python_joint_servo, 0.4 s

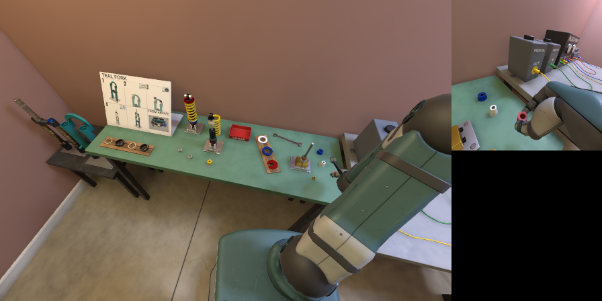R joints 43 31 137 -34 43, 430 -296 96, 48 12 -87, 24 -97 0, 7, tips 16 30 124, 15 61 125, 7 45 63. Torso joints 655. Base. Camera 14 176 798, 60 3 -80, 4 -100 0
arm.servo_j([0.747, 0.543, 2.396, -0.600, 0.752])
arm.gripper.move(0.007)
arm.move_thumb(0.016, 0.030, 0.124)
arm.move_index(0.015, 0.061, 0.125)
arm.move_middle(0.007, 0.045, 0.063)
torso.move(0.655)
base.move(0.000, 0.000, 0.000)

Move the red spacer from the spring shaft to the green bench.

arm.servo_j([0.794, 0.778, 2.331, -0.770, 0.754])
arm.gripper.move(0.000)
arm.move_thumb(0.016, 0.040, 0.122)
arm.move_index(0.017, 0.050, 0.122)
